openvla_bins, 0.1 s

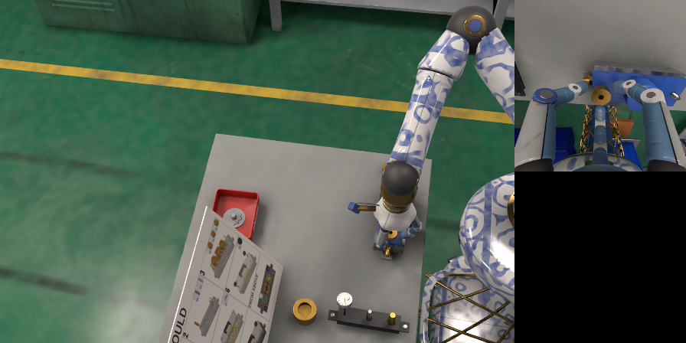R 312 143 1624, 9 52 85, 59 -72 37, 43, tips 0 -29 147, 26 14 147, -25 14 147. Base. Camera 1558, -9 -52 -85

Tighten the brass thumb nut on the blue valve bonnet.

129 128 128 128 128 127 58 128 128 128 128 128 128 128 128 128 128 128 128
